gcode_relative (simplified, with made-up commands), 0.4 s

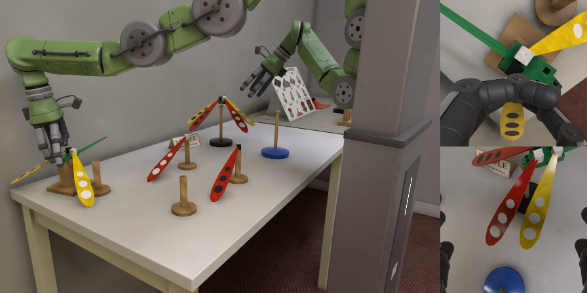R 405 -188 1019, 53 32 -79, 38 -92 -11, 126, tips 18 -74 147, 18 74 147, -18 74 147, -18 -74 147. L 557 453 894, -7 -15 -99, -81 59 -4, 47, tips 18 85 142, 18 22 103, -18 -16 147, -18 15 147. Base. Camera -295 793 1162, 63 -72 -29, -75 -66 1

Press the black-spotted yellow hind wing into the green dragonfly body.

T2 G91 G1 X0.3 Y0.1 Z-9.2 A5.5 B-1.7 C0.7 S46.4
